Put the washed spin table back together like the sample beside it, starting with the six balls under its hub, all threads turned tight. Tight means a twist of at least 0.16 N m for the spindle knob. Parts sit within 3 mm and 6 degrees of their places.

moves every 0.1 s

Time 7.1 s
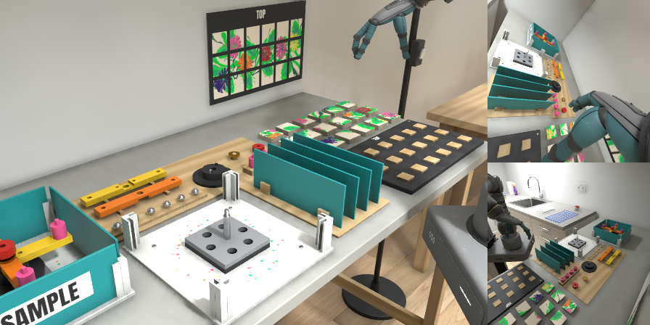C526 R571551491500600500400500504081t513490603i518589604m503590605e615506417

R499500500
B501502495
B505507483
B511514466
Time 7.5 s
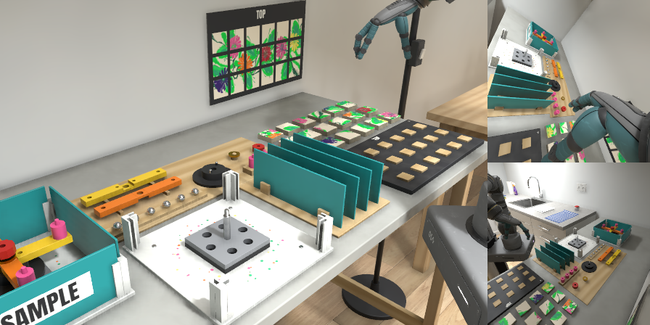C526 R573551491500600500400500507081t513490603i518589604m503590605e614506416

B517520450
B522525437
B525528429
B526529425
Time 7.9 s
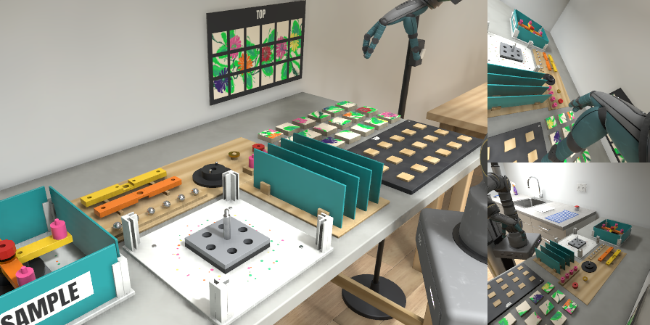C526 R576551491500600500402500521081t513490603i518589604m503590605e606506410

B525528426
B523526432
B519522443
B514517458
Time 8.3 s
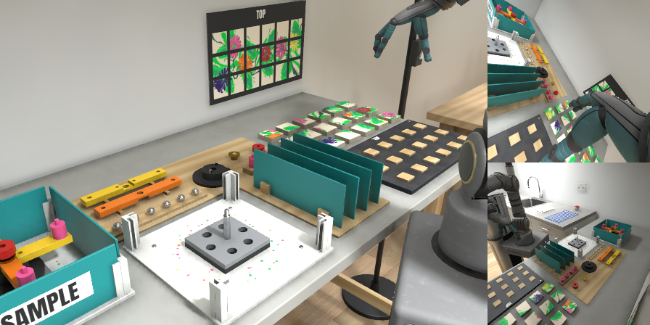C526 R582551489500600500409500541081t513490603i518589604m503590605e595506405

B508510475
hold
hold
hold
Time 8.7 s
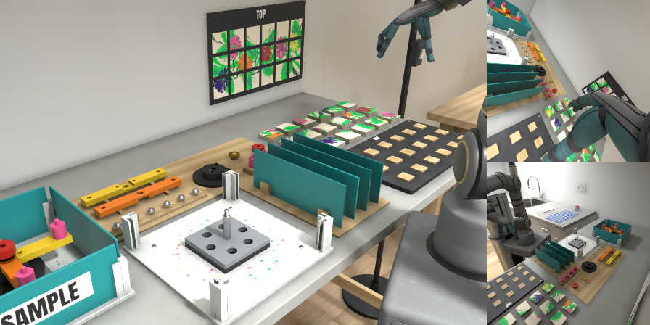C526 R583551489500600500410500544081t513490603i518589604m503590605e593506404

hold
hold
hold
hold
Ri501500500m501500500
Ri502500500m502500500
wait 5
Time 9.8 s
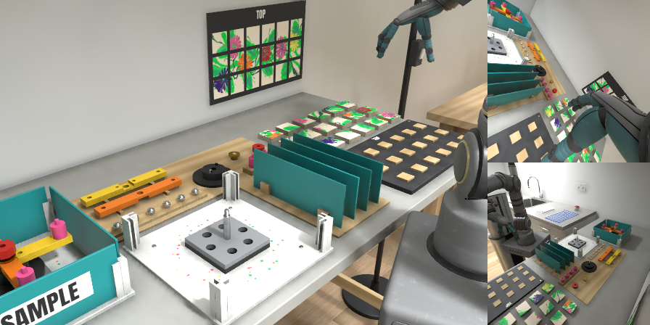C526 R583551489500600500410500543081t513490603i520589604m505590605e593506404

R490504498t500504501i500492501m500495500
R478510494t500510501i500487501m500489500
R460518489500499500500t500511501i500486501m500488500
R445524484t500513500i500489500m500488500
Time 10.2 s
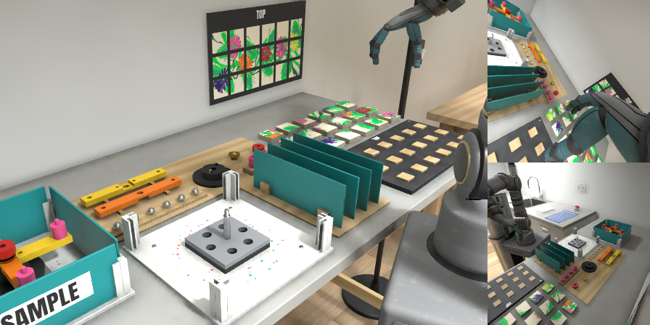C526 R578554488500600500410500543069t513498605i520577606m505581605e592506402

R435529481500498500500t500511500i500489500m500488500
R429532479t500512500i500489500m500488500
R428533479t500513500i500489500m500488500
R427534479500499500500t500512500i500495500m500488500
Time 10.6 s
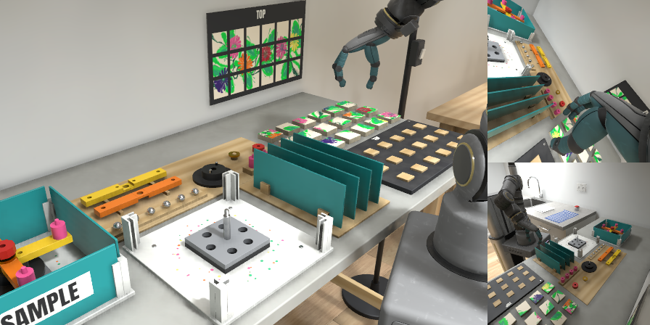C526 R557563482500600500409500542042t513511605i520564606m505567605e591507397

R427533479500498500500t500509500i500494500m500495500
R427533478t500503500m500495500
R427533478t500499500i500499500m500499500
R427534478500498501500t500507499i500495499m500494499
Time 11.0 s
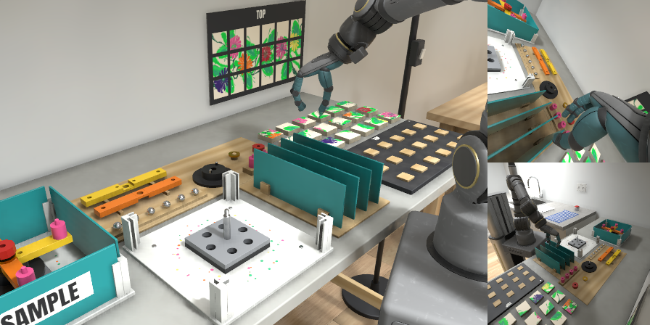C526 R531575474501600500408501540029t513518605i520560606m505559605e590507399

R427534479t500502500i500499500m500499500
R427534479500498501500t500506499i500496499m500497499
R426533479t500498500i500501500m500502500
R426532479500498501500
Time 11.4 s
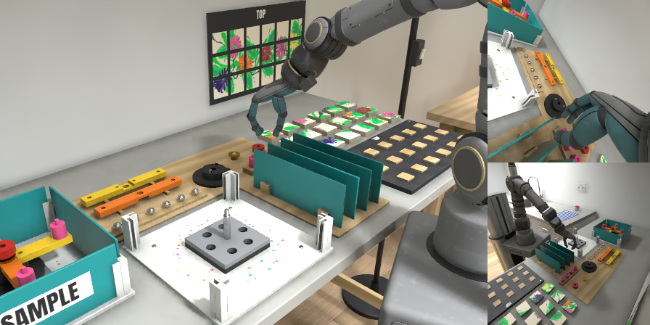C526 R508586468501600500408501539023t513522604i520557605m505557605e586507410

R425532479
R426533479
R428533480501499501500
R434533481501498501500
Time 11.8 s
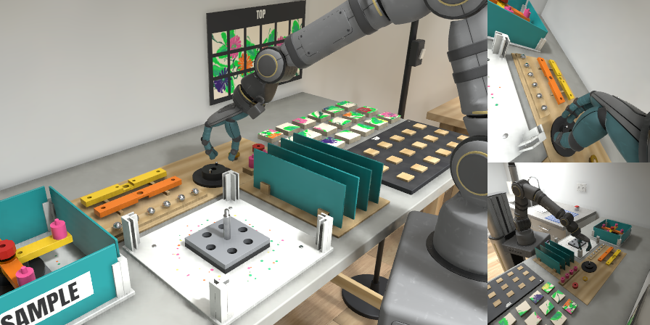C526 R485596461500600499407501537026t513520604i520558605m505559605e575512422

R448530486
R465525491
R481517496
hold
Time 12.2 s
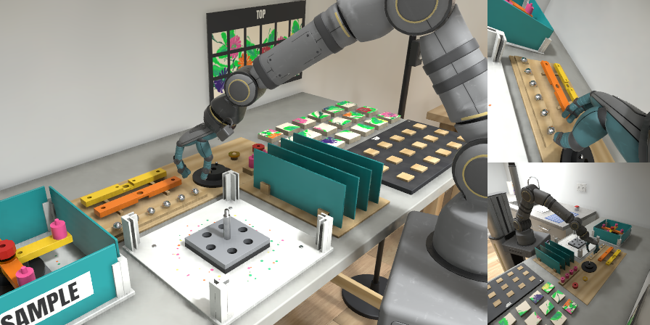C526 R474604458500600500407500536026t513520604i520558605m505559605e563518426

hold
hold
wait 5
R500499502
hold
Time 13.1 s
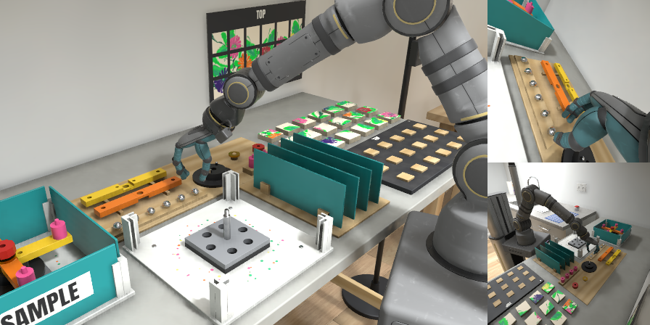C526 R474604458500600500407500536026t513520604i520558605m505559605e562518426

hold
hold
hold
R501510500
R501519500
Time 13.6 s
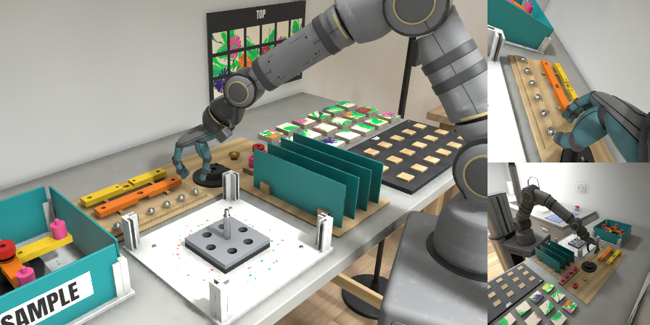C526 R474604458500600500407500536026t513520604i520558605m505559605e562519426

R501527501
R500526501t500502500i500498500m500498500
R500520501t500505500i500496500m500496500
Ri500496500m500496500
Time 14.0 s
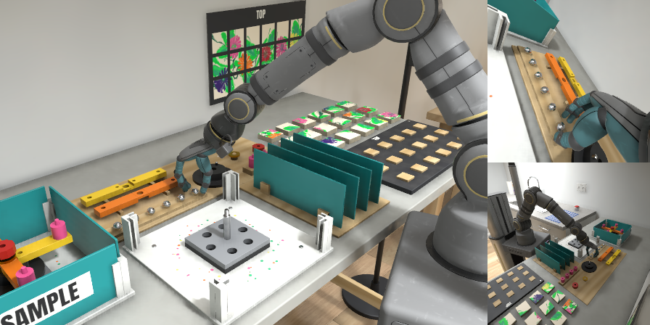C526 R474611458500600500407500536025t513520604i520557605m505558605e559521427

Rt500504500i500496500m500496500
Rt500504500i500496500m500496500
Rt500504500i500495500m500496500
R500502501t500505500i500495500m500496500
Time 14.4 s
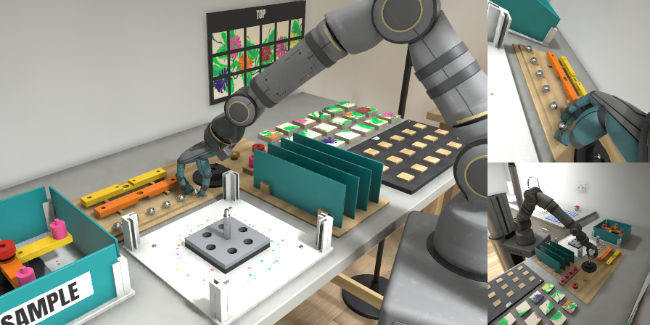C526 R474613458500600500407500536017t513523605i520553605m505553605e559521428

Rt500506500i500495500m500495500
Rt500506500i500495500m500495500
Rt500508499i500500499m500495500
Rt500503499i500501499m500495500
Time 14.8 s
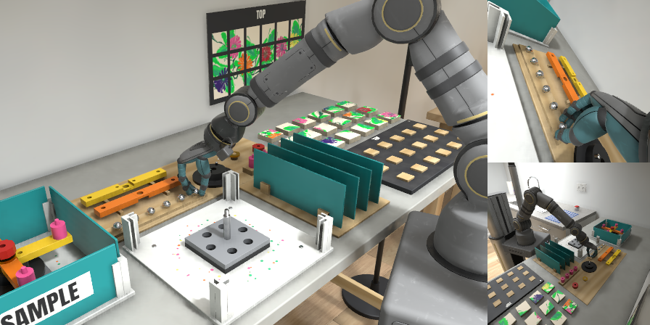C526 R474613458500600500407500536011t513524606i520549606m505548605e559521428

Rt500508498i499497499m500499499
Rt501512497i499494499m500498498
Rt501516495i499492498m500497497
Ri499494498m500496498
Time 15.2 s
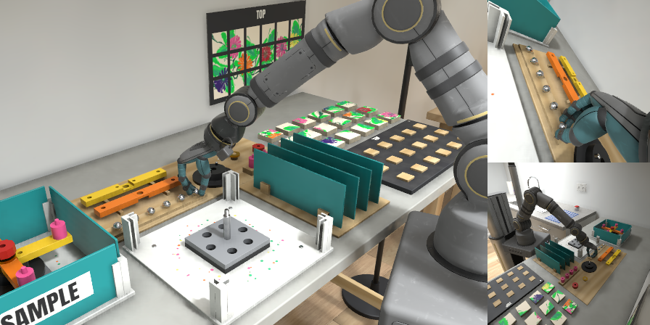C526 R474613458500600500407500536010t513525605i520548605m505547605e559521428

Rt500507498i499497499m500498499
R499502501t500499500i500501500m500500501
Rt500498500i500501500m500501500
R500501501t500497500i500502500m500502500
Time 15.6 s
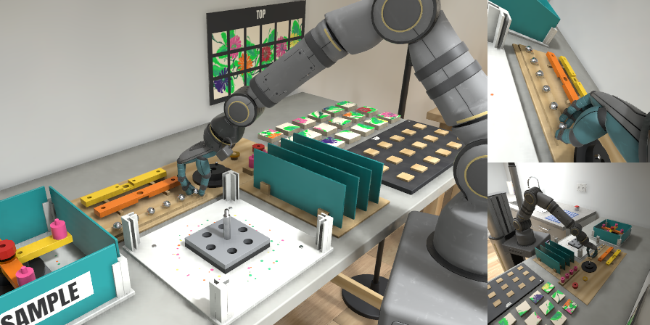C526 R474613458500600500407500536011t512525605i520549606m506548605e559521428

Rt500497500i500502500m500503500
Rt500496500i500503500m500503500
R501501500t500493500i500508500m500508500
R502501498i500509500
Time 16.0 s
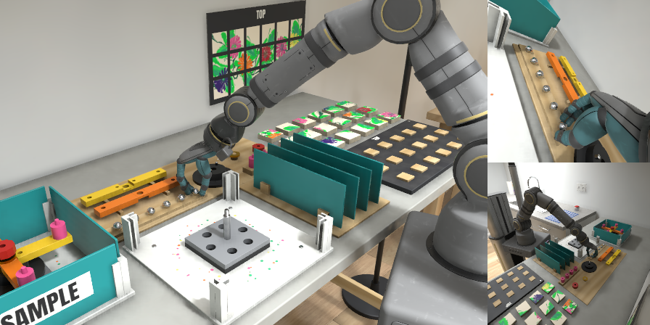C526 R474613458500600500407500536017t512522605i520551605m506552605e559521428

R502501497t500506500i500496500m500495500
R501501498i500497500m500496500
R500502499m500495500
Rt500507500i500494500
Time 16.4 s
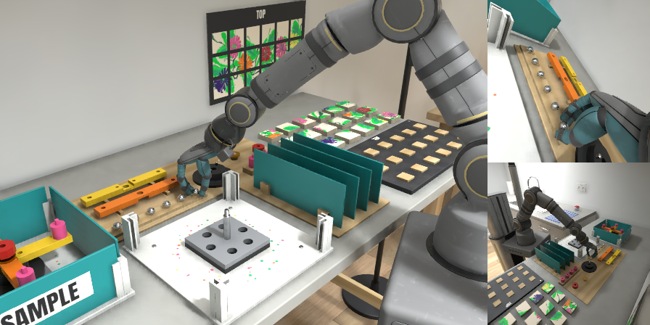C526 R474613458499600500407499536014t512525605i520551605m506551605e559521427

Rt500507499
Rt500508499i500495500
Rt501506498i499499499m500498499
Rt501509497i499497498m500496498
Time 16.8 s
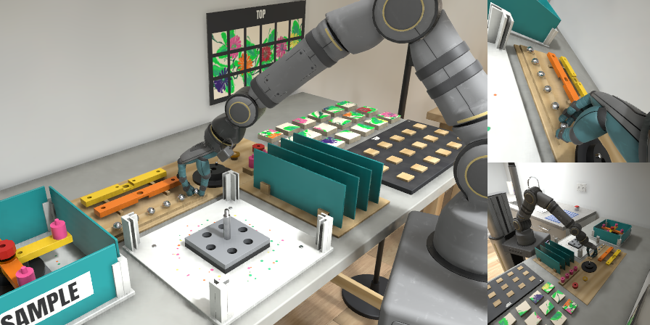C526 R474613458500600500407499536011t512526605i521548606m506551605e559521427

Rt502513496i499495498m499494498
Rt502514496i499495498
hold
Rm500495498
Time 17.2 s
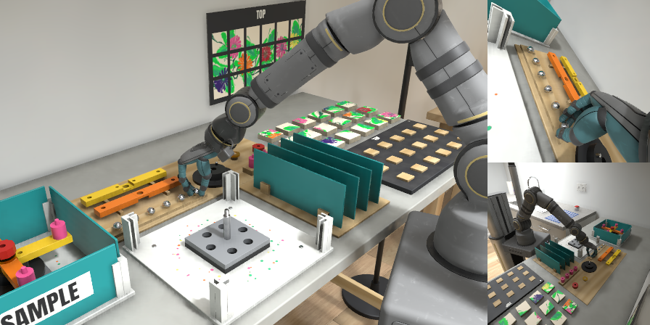C526 R474613457500600500407500536009t512527605i520548605m505550605e559521427

hold
hold
R502493496t501512496m500496498
R504484490t501512497
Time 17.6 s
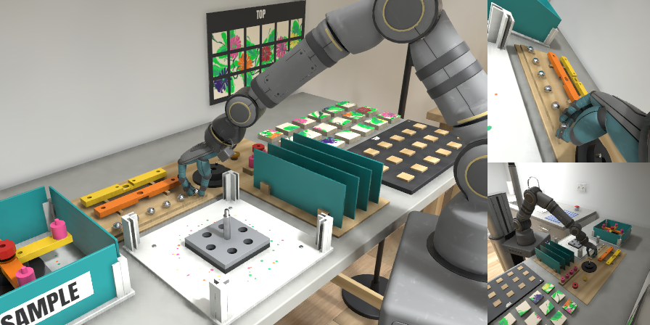C526 R474613457500600500407500536009t512527605i520548605m505550605e559521427

R509477477t501510497i499496499
R515476466i499496499
R519480457
R521485453t501509498
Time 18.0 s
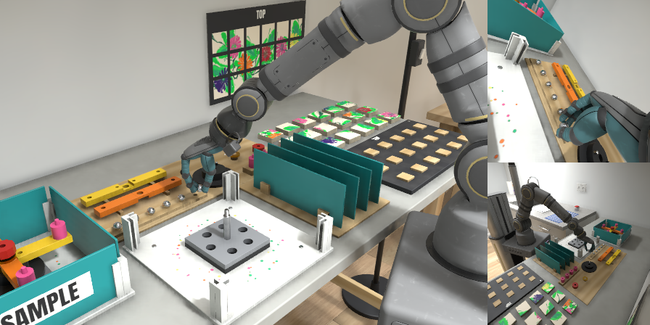C526 R478606448499600500407499536009t512528605i520548605m505550605e565515419

R521488451
R522491451
R522496451499500499500
R521503453
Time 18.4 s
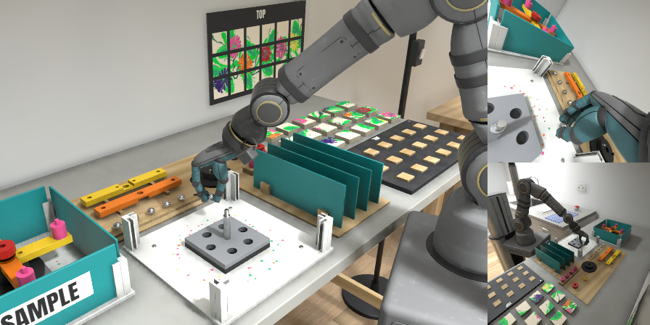C526 R484603435499600500407499536009t512528605i520548605m505550605e572510409

R516513464
R510519476m500496499
R505517488
hold
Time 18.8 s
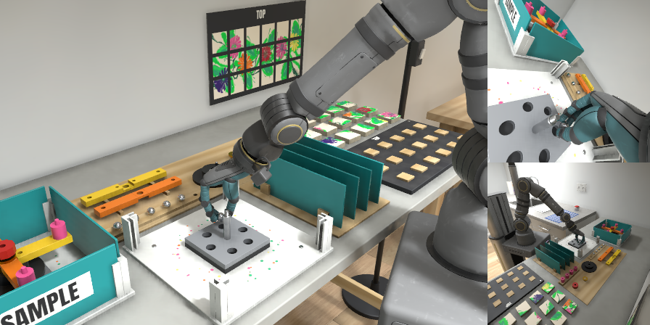C526 R489607423500600500407500536009t512528605i520548605m505551606e572510404

hold
hold
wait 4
R501502502
R501503502t500506498i499497499m500496498
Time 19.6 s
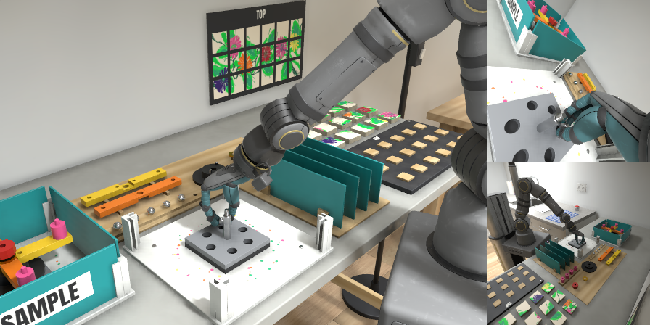C526 R489608423500600500407500536009t512528605i520548605m506551606e572510404

Rt500502500i500499500m500499500
R501501501t500499500i500501500m500501500
Rt500499500i500502500m500502500
Rt500499500i500502500m500502500
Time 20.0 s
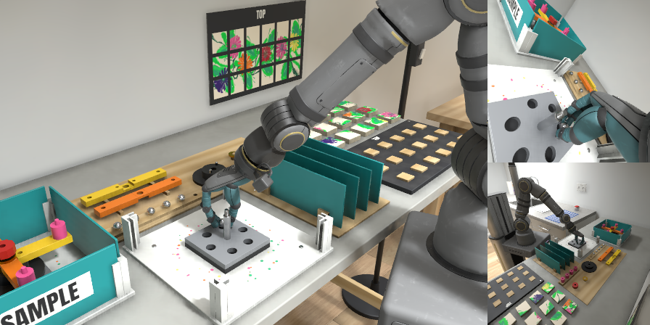C526 R489609423500600500407500536012t512526605i520550606m506552606e572510404

Rt500498500i500503500m500503500
Rt500495500i500506500m500505500
Ri500506500
Rt501497499
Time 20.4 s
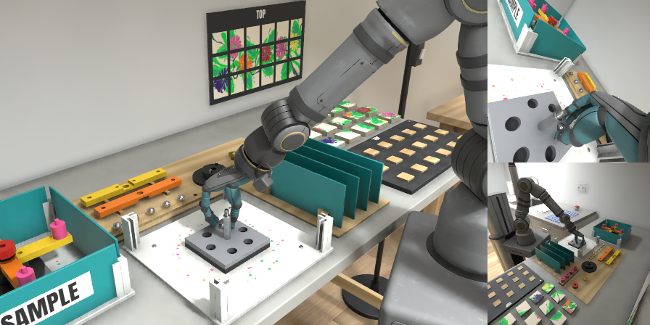C526 R489609423500600500407500536019t512523605i520554606m506555606e572510404

hold
hold
R499491502500501500500t500498500i500502500m500502500
R496482506500502500500
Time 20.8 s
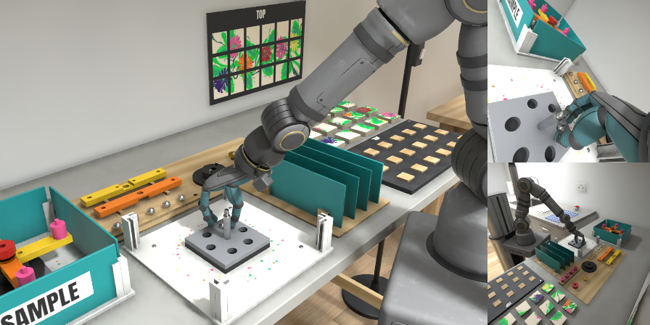C526 R489608423500600500407500536024t513521605i520558606m506558606e572510404

R486476519500508500500
R475478533500514500500
R465487546500520500500e472511509
R459495553500523500500
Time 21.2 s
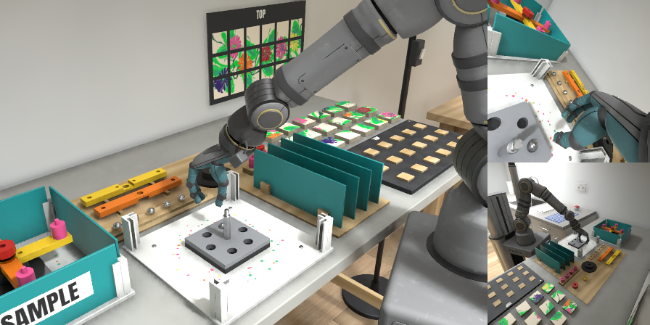C526 R482602433500600500413501550026t512520605i520559606m506559606e570510406

R458501555500524500500
R461504552501523501500
R469504542501519501500
R477503531501514501500
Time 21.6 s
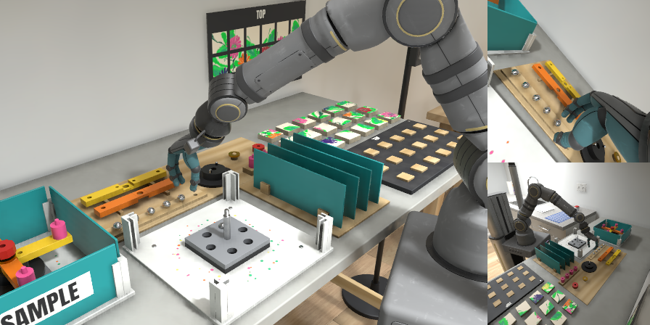C526 R470603448500600500427501569026t512520605i520559606m506559606e557517409

R486502518
hold
hold
hold
hold
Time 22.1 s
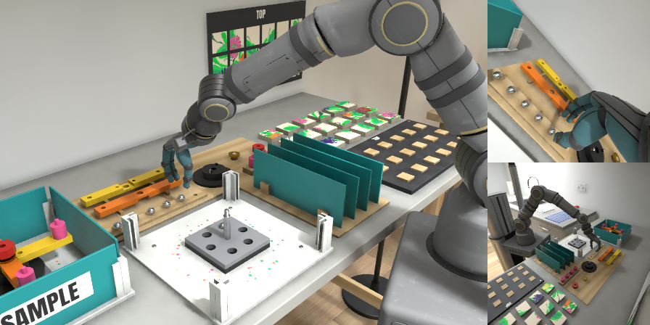C526 R468603451500600500431500572026t512520605i520559606m506559606e553520410

hold
hold
R500509501
R500519501
R500526501
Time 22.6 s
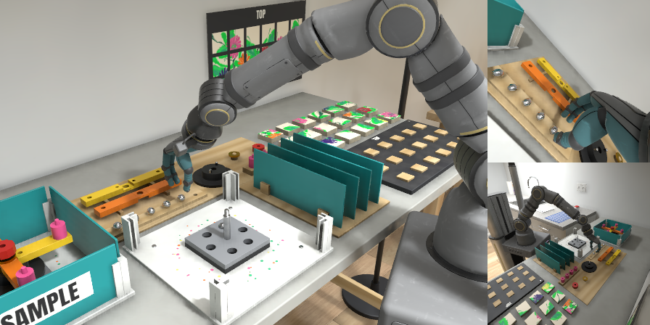C526 R468605451500600500431500572026t512520605i520559606m506559606e552521410

R500526501t500504500i500496500m500496500
R500519501t500507500i500493500m500494500
Rm500494500
Rt500506500i500493500m500494500
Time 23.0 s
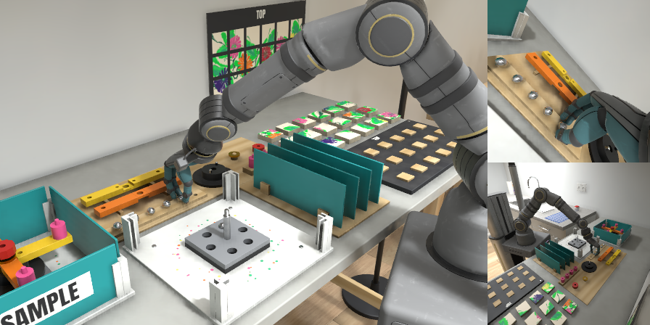C526 R467612452500600500431500572016t513525605i520553606m506554606e549523409

Rt500505500i500493500m500494500
Rt500500499i500493499m500493499
Rt500502499i499495499m500498499
Rt501507498i499497498m499497498
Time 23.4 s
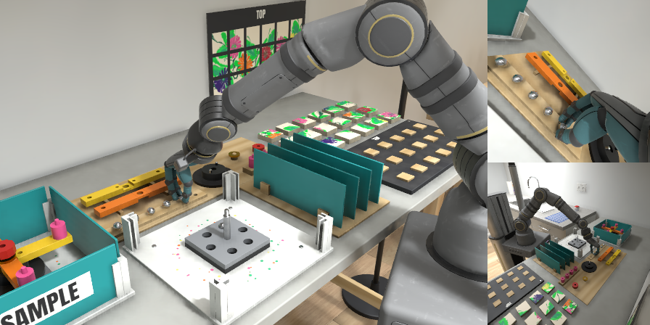C526 R467613452500600500431500572011t512525605i521548606m506550606e549524409

Rt501512497i499497499m499497498
Rt501513496m499496498
Rt501510498i499496499
hold
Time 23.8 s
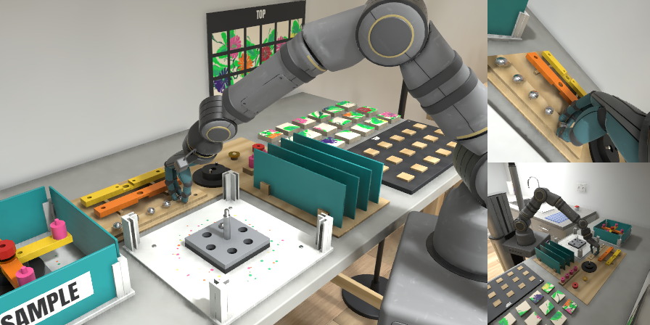C526 R467613451500600500431500572009t513528604i521549606m505550605e549524409

Ri498495498
Rt501509497
hold
R502495500t501508497
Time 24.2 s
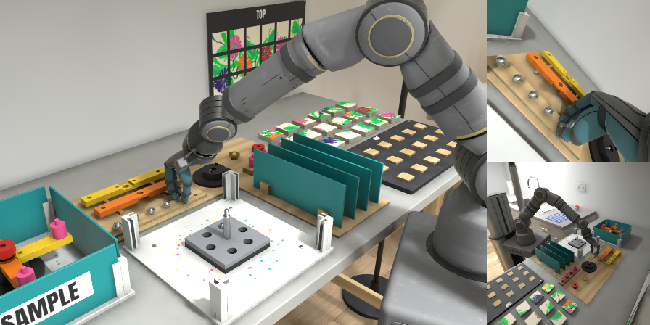C526 R467613452500600500431500572009t513528605i520549606m505550605e549524409

R504486497t500507498m500496499
R510478491i500496499
R519475482t500507498m501497499
R528478474
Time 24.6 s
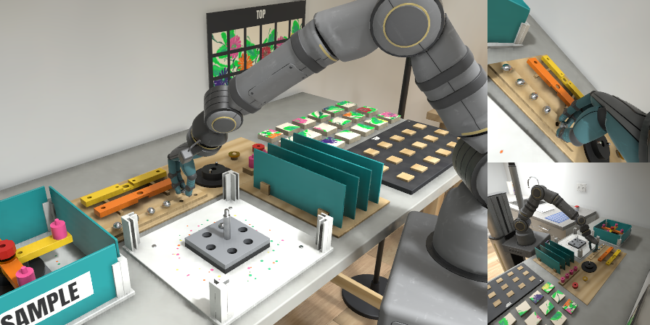C526 R471607448500600500431500572009t512527605i521548606m505550606e553520408

R534484468
R537490465
R538494464t501508498
R538496464m499496498
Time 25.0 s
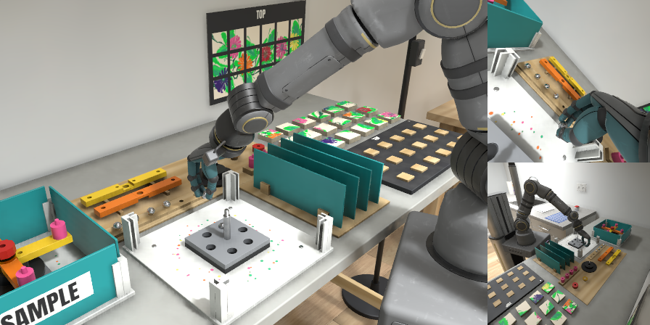C526 R481603439499600500431499572009t512527605i521548606m506550606e564513402

R538497464
R537500464
R537503464
R532509469
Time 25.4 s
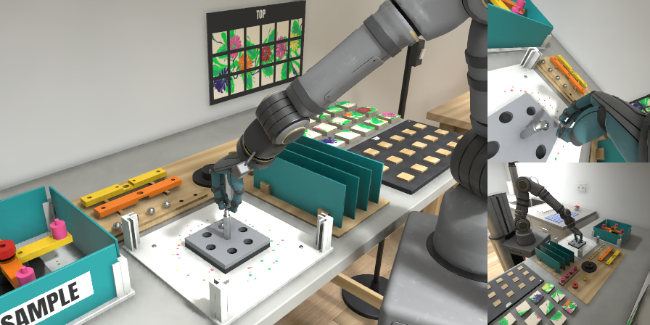C526 R494603425499600500431499572009t512528605i521548606m505550606e575509400

R524515478
R514516487
hold
R502506498499500499500
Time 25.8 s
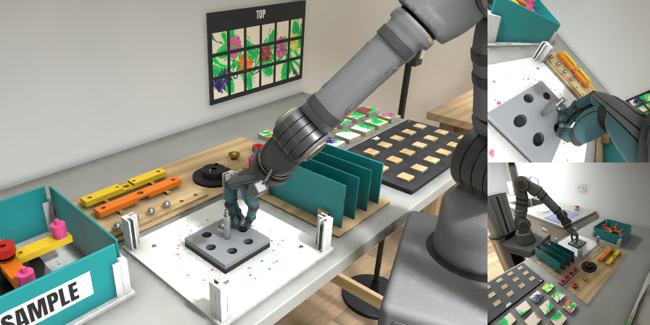C526 R498607421500600500431500572009t512528605i521548606m505550606e577508400

hold
R500500501
hold
hold
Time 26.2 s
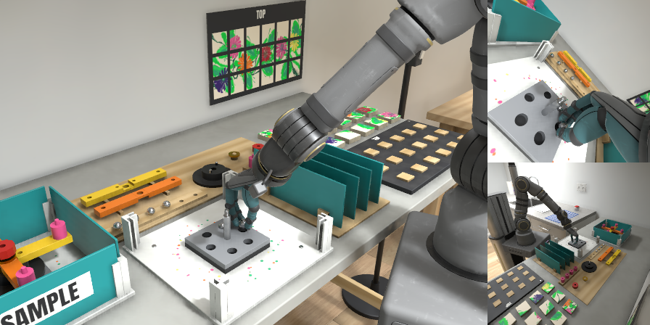C526 R499608421500600500431501572009t512528605i521548606m505550606e577508400

hold
R500503501
R500505501t500506499m500497499
R500505501t500502500i500499500m500499500
Rt500499500i500501500m500501500
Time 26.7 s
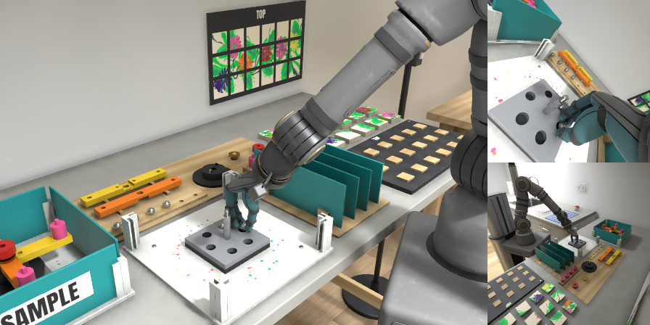C526 R499609421500600500431501572010t512527605i521548606m505550606e576509400

R500500501i500502500m500501500
Rt500498500i500502500m500502500
R500499501501500500500t500498500i500503500m500503500
Rt500495500i500507500m500506500
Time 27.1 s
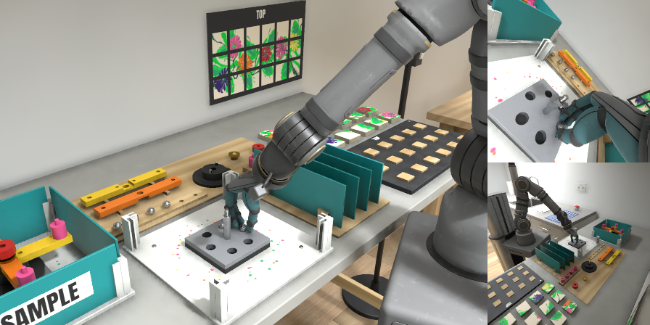C526 R499609421500600500431500572015t512525605i521551606m505553606e576509400

Ri499507499
Rm500503499
Rt501499500
hold
R499495501t501499499i500501500m500502500
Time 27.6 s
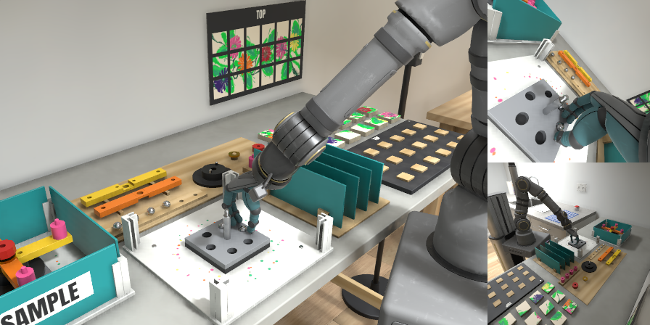C526 R499609421500600501431500572023t512521605i520557605m505557605e576509399

R498487502499501500500
R489479508499504500500
R476475517500509500500t500499500
R461479526500514500500
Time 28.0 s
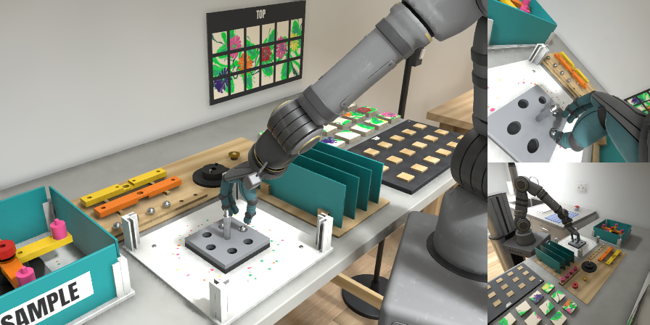C526 R496604422500600500433500574025t513520604i520558605m505559605e577508400

R449486533500519500500
R443493537500521500500
R440498539500523500500
R441501539500522501500
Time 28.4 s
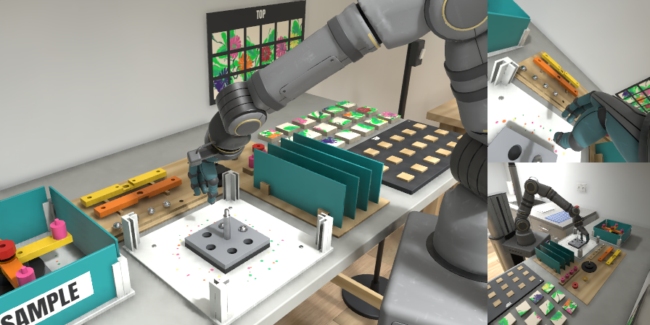C526 R480600433501600500451501587026t513520604i520558605m505559605e562514398

R444503537500521501500
R453505531501517501500
R466508522501513501500
R480509513
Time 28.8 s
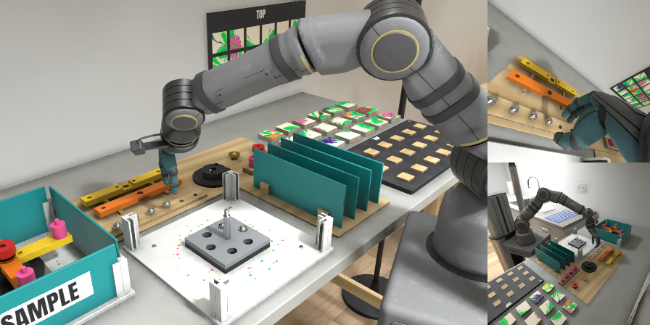C526 R464601444501600500469500595026t513520604i520558605m505559605e545527400

R491506507500504501500
hold
R499500502
R500500501
